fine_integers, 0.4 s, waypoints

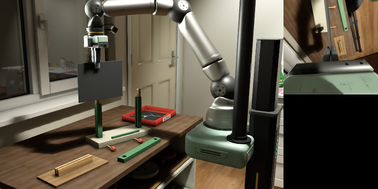R 486 294 372, 0 1 -100, -95 30 0, 4. Camera -326 1251 515, 52 -83 -21, -85 -53 0
48608,29423,37228,-18513,25335,111,428

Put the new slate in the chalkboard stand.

50853,15591,39858,-18189,25588,-24,7
